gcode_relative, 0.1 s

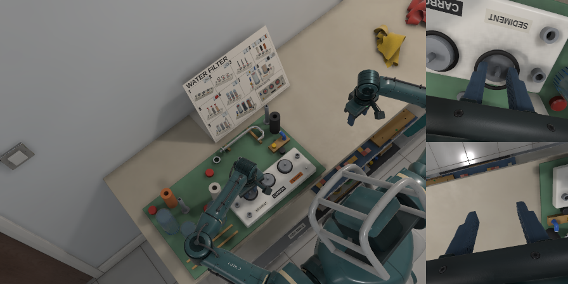R 360 -360 1064, 0 0 -100, 0 100 0, 53. L 451 66 897, -1 0 -100, 0 100 0, 28. Base. Camera -39 374 2393, 44 -20 -88, -62 -78 -13

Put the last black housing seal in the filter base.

T2 G91 G1 X-0.4 Y-0.5 Z-0.1 A0.0 B0.0 C0.0 S30.2
